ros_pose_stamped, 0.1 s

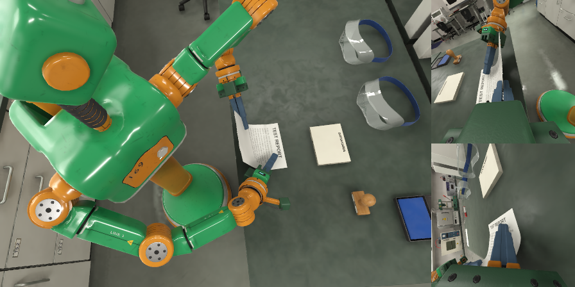R 312 242 866, -15 82 -55, 10 -55 -83, 0. L 190 257 910, 69 -46 -56, -67 -70 -26, 2. Camera 407 18 1610, -33 19 -93, 75 64 -13
right_pose: {position: {x: 0.3119, y: 0.2418, z: 0.8661}, orientation: {x: -0.878, y: -0.078, z: 0.044, w: 0.470}}
right_gripper: {position: 0.0000}
left_pose: {position: {x: 0.1897, y: 0.2566, z: 0.9104}, orientation: {x: 0.795, y: -0.384, z: 0.465, w: 0.063}}
left_gripper: {position: 0.0016}

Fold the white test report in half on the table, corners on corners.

right_pose: {position: {x: 0.3121, y: 0.2416, z: 0.8641}, orientation: {x: -0.879, y: -0.078, z: 0.044, w: 0.467}}
right_gripper: {position: 0.0002}
left_pose: {position: {x: 0.1873, y: 0.2536, z: 0.9079}, orientation: {x: 0.773, y: -0.413, z: 0.481, w: -0.002}}
left_gripper: {position: 0.0000}
